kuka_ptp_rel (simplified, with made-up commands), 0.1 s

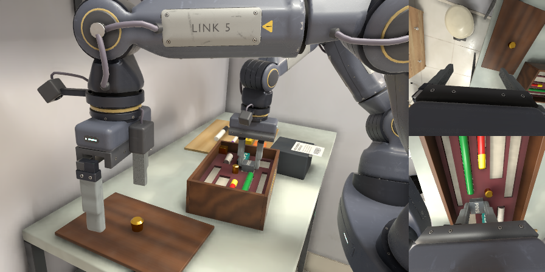R joints -8 40 33 98 -41 68 -28, 424 -16 78, 0 -1 -100, 100 -4 0, 31. L joints 4 36 -12 54 -13 86 -13, 562 378 177, 0 0 -100, 0 -100 0, 110. Torso joints 369. Base. Camera 361 717 416, 23 -91 -35, -96 -26 5

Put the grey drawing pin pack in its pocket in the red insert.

R: PTP_REL {A1 0.01, A2 0.17, A3 -0.12, A4 0.14, A5 -0.16, A6 -0.28, A7 0.11}
R: GRIP(28.4)
